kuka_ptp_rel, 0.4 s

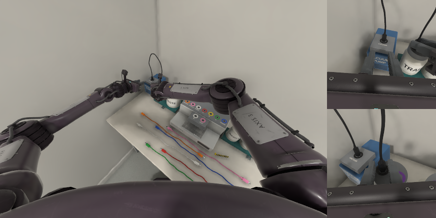R joints 84 -2 -120 54 -24 -48 140, 764 22 164, 93 -5 -37, -6 -100 0, 25. L joints 56 45 -71 78 -10 -7 69, 744 160 188, 81 -44 -38, -48 -88 0, 26. Torso joints 821. Base. Head 0 52. Camera 134 2 672, 61 0 -79, 0 -100 0

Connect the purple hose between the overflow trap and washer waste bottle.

R: PTP_REL {A1 0.68, A2 1.34, A3 0.76, A4 3.30, A5 -0.95, A6 -1.81, A7 0.46}
R: GRIP(26.2)
L: PTP_REL {A1 0.03, A2 -0.05, A3 0.01, A4 -0.09, A5 -0.05, A6 0.03, A7 0.03}
